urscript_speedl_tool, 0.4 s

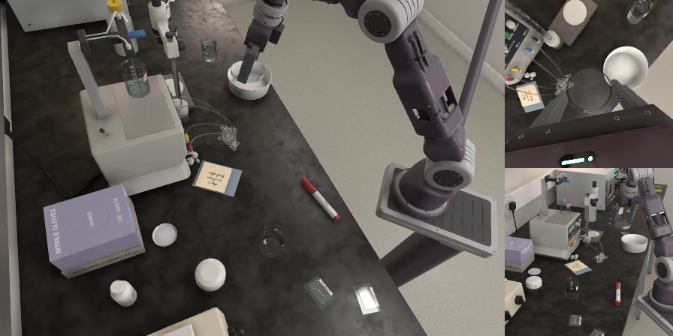R 35 563 686, -20 98 5, 29 1 96, 89. Camera 738, 6 83 55, 100 -8 0

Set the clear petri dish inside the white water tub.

speedl(in_tool([0.021, 0.194, 0.099, -0.08, -0.01, 0.37]), a=5)
rq_move(58)
